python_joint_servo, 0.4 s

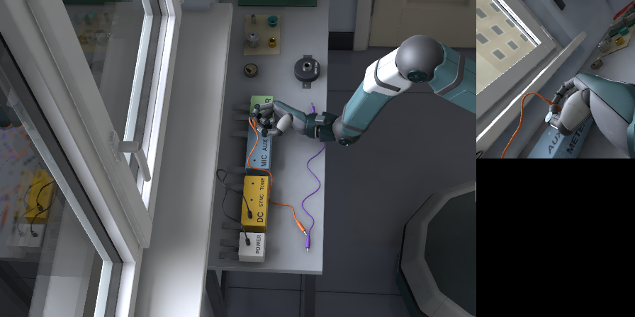R joints 0 50 114 -69 89, 715 28 60, 80 59 -7, 59 -80 -2, 0, tips 19 37 106, 20 55 107, 7 45 63. Torso joints 478. Camera 399 1032 1766, 17 -46 -87, -97 -22 -7
arm.servo_j([0.009, 0.868, 1.982, -1.210, 1.548])
arm.gripper.move(0.000)
arm.move_thumb(0.019, 0.037, 0.106)
arm.move_index(0.020, 0.055, 0.107)
arm.move_middle(0.007, 0.045, 0.063)
torso.move(0.478)

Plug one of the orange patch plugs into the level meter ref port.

arm.servo_j([0.014, 0.790, 2.014, -1.044, 1.442])
arm.move_thumb(0.021, 0.048, 0.101)
arm.move_index(0.021, 0.043, 0.098)
arm.move_middle(0.007, 0.044, 0.063)
